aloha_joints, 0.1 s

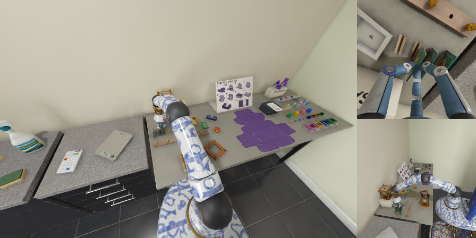R joints -6 58 4 62 -4 60 -76, 655 89 55, -1 0 -100, 7 100 0, 0, tips 0 -11 146, 6 4 145, -5 4 146. Torso joints 582. Base. Camera 19 129 759, 68 -19 -70, -27 -96 0
[-0.107, 1.018, 0.076, 1.082, -0.068, 1.053, -1.319, 0.00, 0.000, -0.011, 0.146, 0.006, 0.004, 0.145, -0.005, 0.004, 0.146, 0.582, 0.000, 0.000, 0.000]

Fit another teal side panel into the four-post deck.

[-0.093, 0.894, 0.073, 1.199, -0.058, 1.059, -1.333, 0.04, 0.000, 0.004, 0.137, -0.012, -0.007, 0.132, 0.013, -0.007, 0.132, 0.582, 0.000, 0.000, 0.000]
